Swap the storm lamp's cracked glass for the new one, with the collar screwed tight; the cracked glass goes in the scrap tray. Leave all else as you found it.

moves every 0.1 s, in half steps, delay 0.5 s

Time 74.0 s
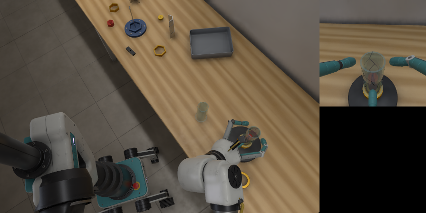C566 R555681296565561546525540412064t500461700i533519700m467519700e513642174

Rt500506497i489493495m510494496
Rm509495497
Ri491494497m507497498
Rm507497499
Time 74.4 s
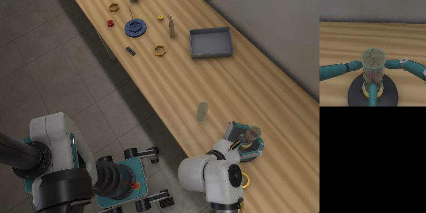C566 R555682296565561546525540412045t500473701i525515701m475515701e513643174

Ri492493498
hold
hold
R499476502497500503500
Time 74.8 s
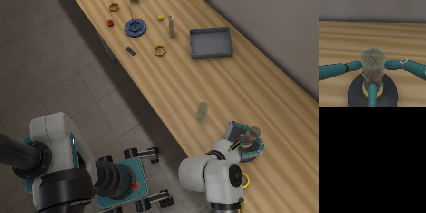C566 R555682296565561546525539412042t500472699i524515699m477513699e513643174

R499452502493500509500
R499418504493500509500i491492498m507498499
R495400505496498507500i493490497m502500499
R495400503i494490497m500501500e502452509
R496416501
R496448501
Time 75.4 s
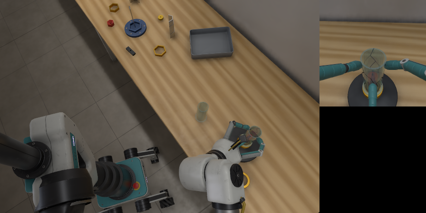C566 R555681295564562545525539411042t500473699i524515700m477513699e513642174

Rm503497499
hold
Rm502498500
hold
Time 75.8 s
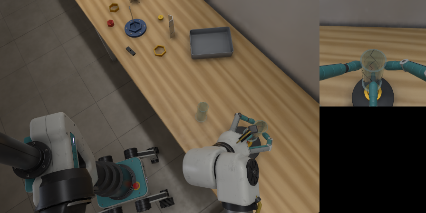C566 R555665296561566544524538410039t500473699i523515699m481512698e515635177

R496496505i494490498m500501500
R493494525
R490490551
R486490589498498499500
